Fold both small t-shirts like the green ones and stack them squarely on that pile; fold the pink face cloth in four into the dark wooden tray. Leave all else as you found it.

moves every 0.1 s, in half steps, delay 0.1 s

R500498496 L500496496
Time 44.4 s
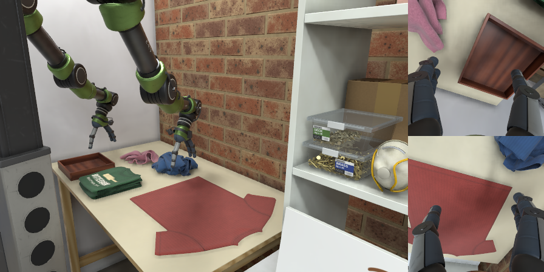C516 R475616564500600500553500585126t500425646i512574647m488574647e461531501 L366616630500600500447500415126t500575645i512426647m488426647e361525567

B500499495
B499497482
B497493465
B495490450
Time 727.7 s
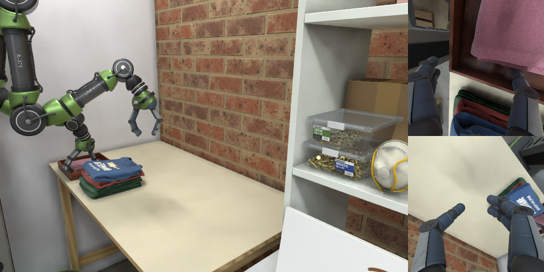C516 R444574525500600500400500509040t500471645i512528647m488528646e355553492 L350637593477596482568529567126t500575645i512426647m488426646e270549581

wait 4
L500502500
L504502501
L506500502
L508500503
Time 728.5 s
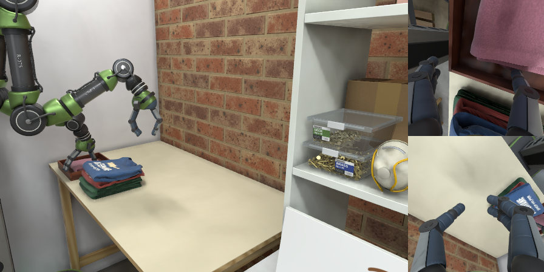C516 R444574525500600500400500509040t500471645i512528647m488528646e355553492 L350637593477596482568529567126t500575646i512426647m488426646e270550581

L507502505
L507502505
L507500505
L507500505
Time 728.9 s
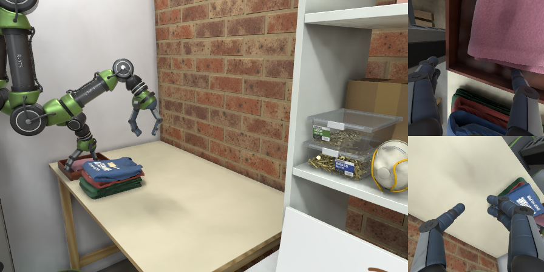C516 R444574525500600500400500509040t500471645i512528647m488528646e355553492 L351637593477596482568529567126t500575646i512426647m488426646e271550581

L508502503
L508502503
L507500505
L507500505
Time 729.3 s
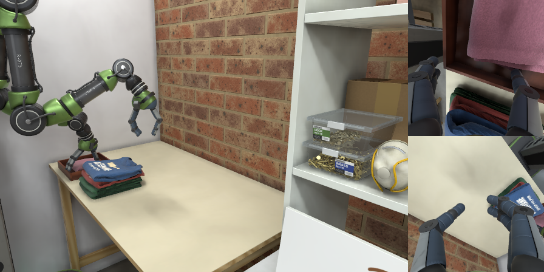C516 R444574525500600500400500509040t500471645i512528647m488528646e355553492 L353637594477596482568529567126t500575646i512426647m488426646e273550581

L505500504
hold
hold
hold
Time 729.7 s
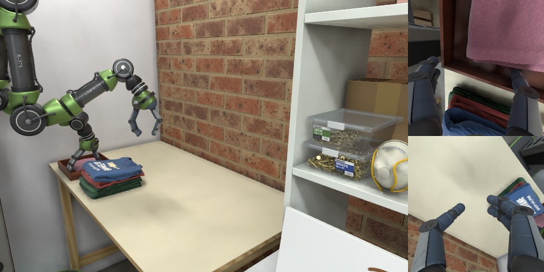C516 R444574525500600500400500509040t500471645i512528647m488528646e355553492 L354637595477596482568529567126t500575646i512426647m488426646e274550581

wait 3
L502502501t500501499
L503502503
L505500504
L507500505
L507500505t500502500
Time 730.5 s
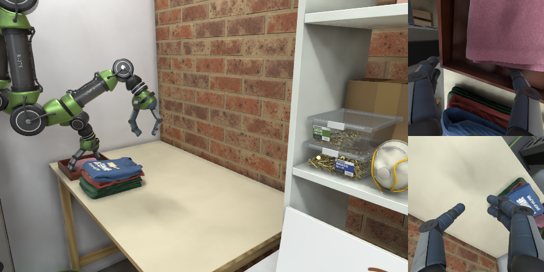C516 R444574525500600500400500509040t500471645i512528647m488528646e355553492 L355637595477596482568529567126t500575645i512426647m488426646e274551581

L507502505
L506502507
L506502507
L506500507
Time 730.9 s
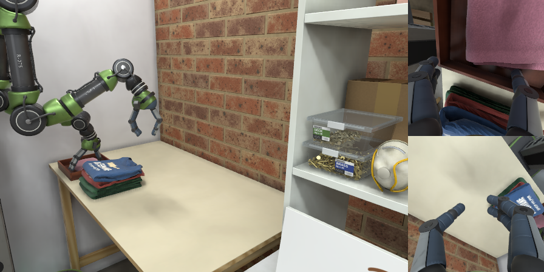C516 R444574525500600500400500509040t500471645i512528647m488528646e355553492 L356637596477596482568529567126t500575646i512426647m488426646e276551581

L506500507
L506502507
L507502505
L505502504
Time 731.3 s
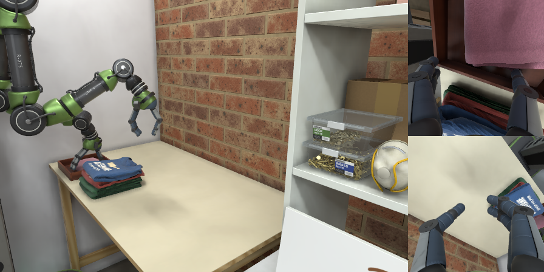C516 R444574525500600500400500509040t500471645i512528647m488528646e355553492 L357637597477596482568529567126t500576646i512426647m488426646e277551581

Lt500500499
hold
hold
hold
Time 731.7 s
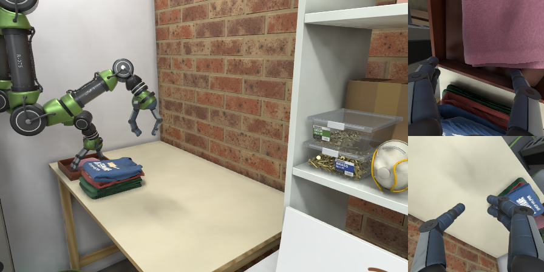C516 R444574525500600500400500509040t500471645i512528647m488528646e355553492 L358637598477596482568529567126t500575645i512426647m488426646e278551581

Lt500501500
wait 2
L500500500
L503500503
L504502506
L504502508
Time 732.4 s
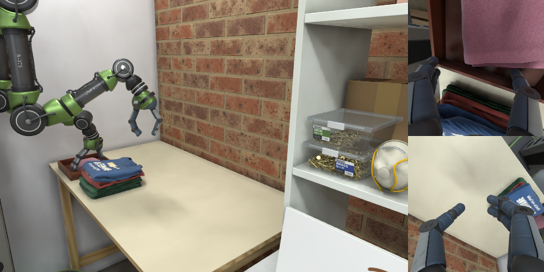C516 R444574525500600500400500509040t500471645i512528647m488528646e355553492 L358637598477596482568529567126t500575645i512426647m488426646e278551581

L504500508
L504500508
L504502508
L504502508
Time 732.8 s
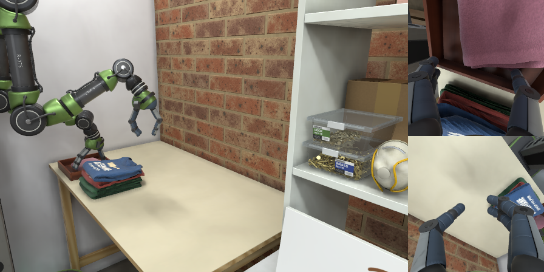C516 R444574525500600500400500509040t500471645i512528647m488528646e355553492 L359637600477596482568529567126t500575645i512426647m488426646e279552581

L504502508
L504500508
hold
Lt500502500
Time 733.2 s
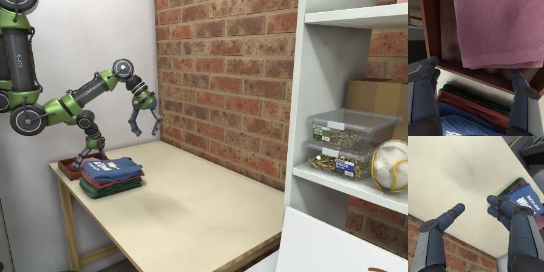C516 R444574525500600500400500509040t500471645i512528647m488528646e355553492 L360637601477596482568529567126t500575645i512426647m488426646e280552581

hold
hold
hold
L501492496
L500484494
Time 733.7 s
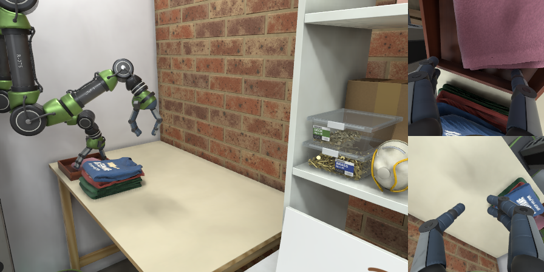C516 R444574525500600500400500509040t500471645i512528647m488528646e355553492 L360637601477596482568529567126t500576646i512426647m488426646e280552581

L498476489t500500499
L491472484
L484474479t500499500
L477480476
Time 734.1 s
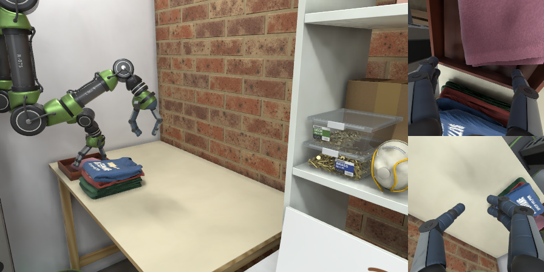C516 R444574525500600499400500509040t500471645i512528647m488528646e355553492 L360634600477596482568529567126t500576645i512426647m488426646e279552581

L472486473
L466490470
L462494469
L462496469
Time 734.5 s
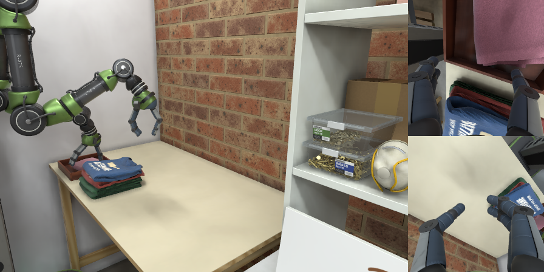C516 R444574525500600500400500509040t500471645i512528647m488528646e355553492 L356631596477596482568529567126t500575645i512426647m488426646e274551581

L462498471
L467498475
L476498483
hold
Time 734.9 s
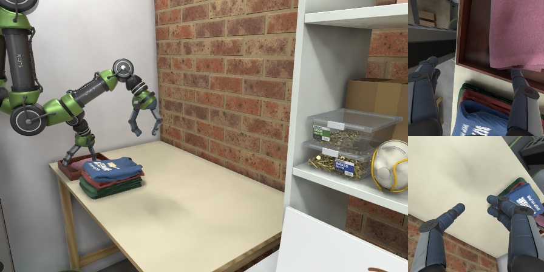C516 R444574525500600500400500509040t500471645i512528647m488528646e355553492 L350630591477596482568529567126t500575645i512426647m488426646e268549582

hold
hold
hold
L499502497
L499506497
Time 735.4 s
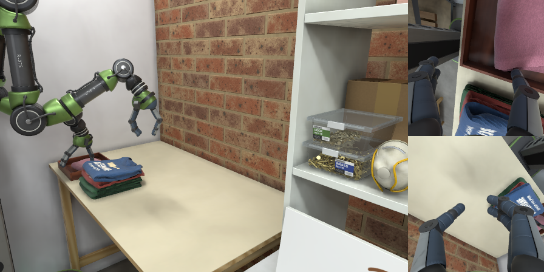C516 R444574525500600500400500509040t500471645i512528647m488528646e355553492 L349630590477596482568529567126t500575645i512426647m488426646e267549582

L499510497
L499514497
L499514497
L499516497
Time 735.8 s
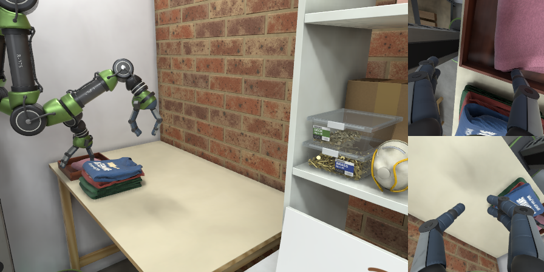C516 R444574525500600500400500509040t500471645i512528647m488528646e355553492 L349631590477596482568529567126t500575645i512426647m488426646e267549583

L499514497
L498512499
L498510499
L498508499
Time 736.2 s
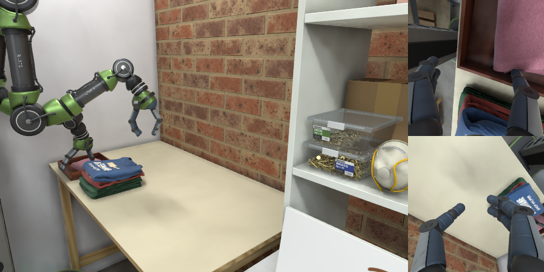C516 R444574525500600500400500509040t500471645i512528647m488528646e355553492 L349634589477596482568529567126t500575645i512426647m488426646e268549583

L498506499
L498506499
L498506499
L498506499
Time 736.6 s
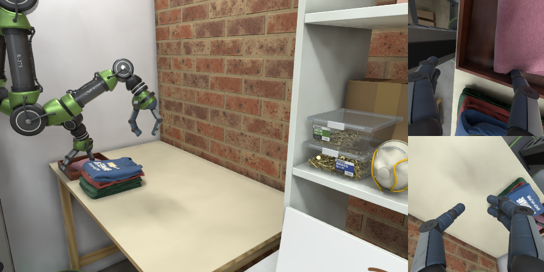C516 R444574525500600500400500509040t500471645i512528647m488528646e355553492 L349635589477596482568529567126t500575645i512426647m488426646e268549583

L498500499t500499500
L498498499
hold
hold
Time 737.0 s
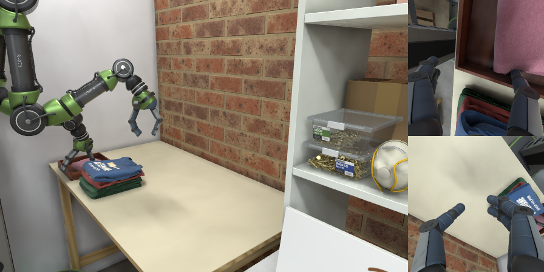C516 R444574525500600500400500509040t500471645i512528647m488528646e355553492 L349635589477596482568529567126t500575645i512426647m488426646e268549583

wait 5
L494502498
L492500497497500501500
L489500496497500503500
L489500496
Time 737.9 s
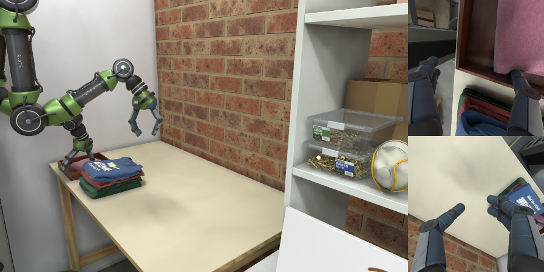C516 R444574525500600500400500509040t500471645i512528647m488528646e355553492 L348635589477596482568529567126t500575645i512426647m488426646e268549583

L489500496
L489500496499500504500t500499501
L489500494
L489500494497500503500
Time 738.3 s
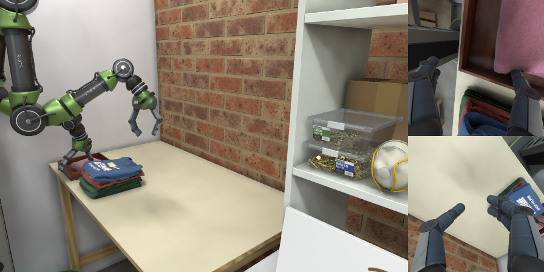C516 R444574525500600500400500509040t500471645i512528647m488528646e355553492 L347635589476595481568530567126t500576645i512426647m488426646e267549583

L487500495
L487500495497500503500
L487502495t500497501
L489500496497500503500
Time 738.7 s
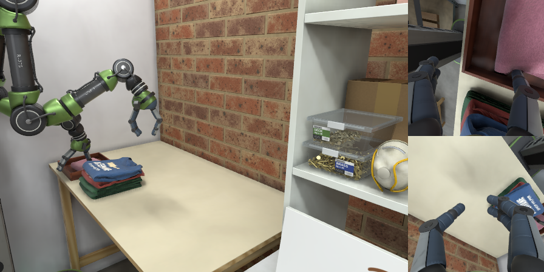C516 R444574525500600500400500509040t500471645i512528647m488528646e355553492 L346635588475595480568531567126t500576645i512426647m488426646e266548583

L489502496
L489500496497500503500t500497501
L491502497
hold
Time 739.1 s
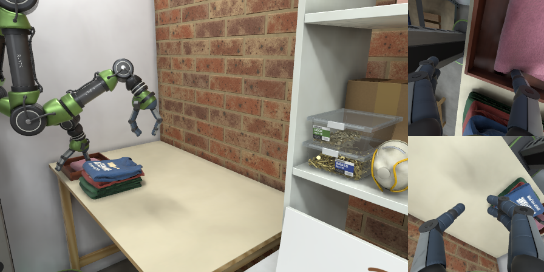C516 R444574525500600500400500509040t500471645i512528647m488528646e355553492 L344635588474594480567533566126t500575645i512426647m488426646e265548583

Lt500498501
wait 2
L496502499
L494500498499498504500
L490502498
L487502500497500503500
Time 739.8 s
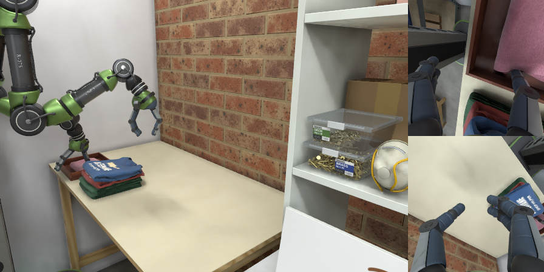C516 R444574525500600500400500509040t500471645i512528647m488528646e355553492 L343635587474594479567533566126t500575646i512426647m488426646e265548583

L487502500497500503500t500499501
L487500500
L487502500
L487502501497500503500
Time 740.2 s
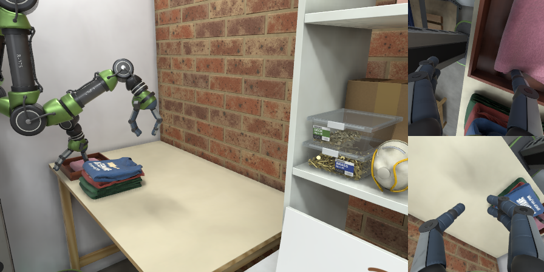C516 R444574525500600500400500509040t500471645i512528647m488528646e355553492 L342635587473594479567534566126t500576646i512426647m488426646e264548582

L487502501
L487500500497498503500
L487502500t500497501
L489500500498498506500
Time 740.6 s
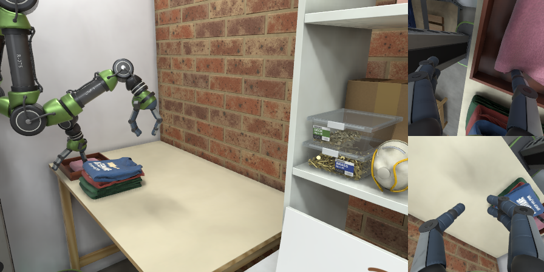C516 R444574525500600500400500509040t500471645i512528647m488528646e355553492 L340634588472594478567535565126t500576646i512426647m488426646e263547582

L489502500
L492502499
Lt500498500
L494502500497500501500
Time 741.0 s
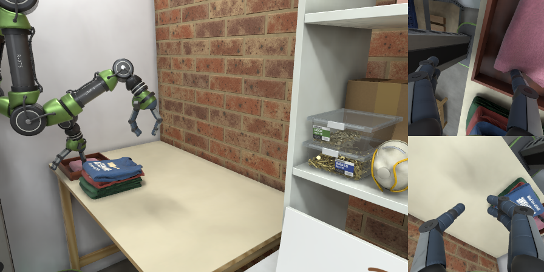C516 R444574525500600500400500509040t500471645i512528647m488528646e355553492 L339634588471593477566536566126t500575646i512426647m488426646e262547582

hold
L496502499t500499500
L498498499500500500500t500497500i500503500m500503500
L499494497t500489500i500511500m500511500
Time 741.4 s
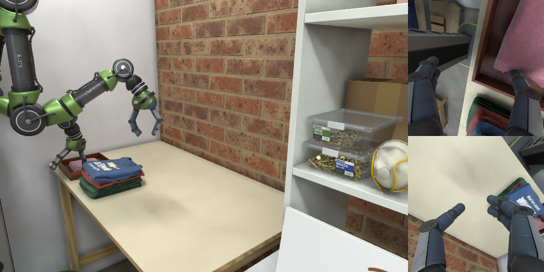C516 R444574525500600500400500509040t500471645i512528647m488528646e355553492 L339634588471593477566537565126t500574645i512426647m488426646e262547581

L499488497499500502500t500487500i500512500m500512500
L501482496t500488500i500511500m500511500
L501480496t500488500i500511500m500511500
L503482497t500488500i500511500m500511500
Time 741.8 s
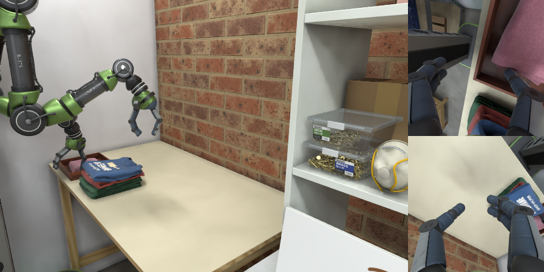C516 R444574525500600500400500509040t500471645i512528647m488528646e355553492 L339632587471593477566537565104t500561645i512440647m488439647e262547581

Lt500488500i500511500m500511500
L502494501500502500500t500488500i500511500m500511500
L505496504t500488500i500511500m500511500
L508498507503506499500t500488500i500511500m500512500
